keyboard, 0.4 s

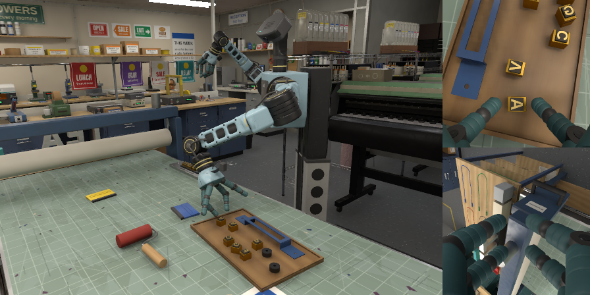R -113 59 1841, -52 82 24, 63 56 -53, 18, tips 19 -17 131, 19 17 131, -19 17 131, -19 -17 131. L -2 442 914, 40 82 -41, -71 0 -70, 112, tips 19 92 115, 19 -92 115, -19 -24 131, -19 24 131. Base. Camera 514, -1 26 97, 100 3 0

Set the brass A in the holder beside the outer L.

R> x1 L> a2 f19 s1 e1
